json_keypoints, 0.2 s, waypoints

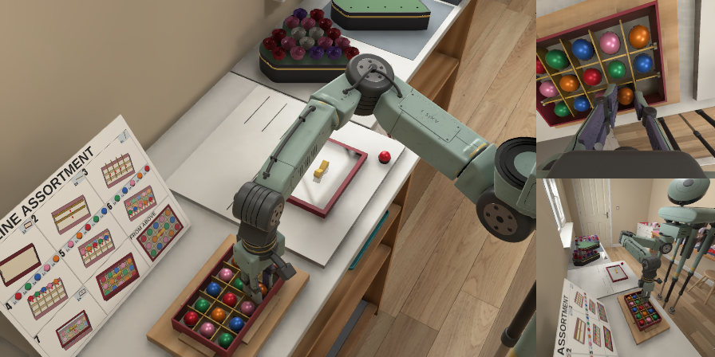R 597 297 68, 0 0 -100, -28 -96 0, 26. Base. Camera 221 900 1183, 34 -57 -75, -86 -51 0
{"arm": {"points": [597.4, 297.2, 187.8, 603.7, 319.2, 67.7, 590.8, 274.8, 67.8]}, "base": [0.0, 0.0, 0.000]}

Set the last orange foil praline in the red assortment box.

{"arm": {"points": [597.3, 297.8, 187.7, 604.5, 322.8, 67.7, 589.8, 272.5, 67.8]}, "base": [0.1, 0.4, 0.000]}
